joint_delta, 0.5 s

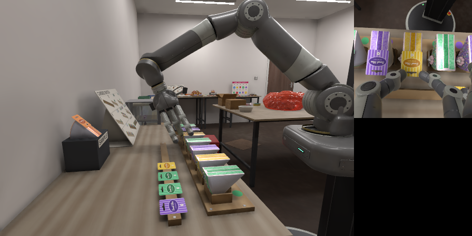R joints 7 37 12 82 -45 103 -132, 578 -22 883, -39 -13 -91, -30 95 0, 25, tips 0 -26 176, 30 115 164, 0 23 179, -30 115 164. Torso joints 619. Base. Camera 453 682 1071, 18 -96 -19, -98 -18 -1

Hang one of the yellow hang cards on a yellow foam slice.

R500500500500500500500511t500495500i500509493m500506499r500509493 B500500500
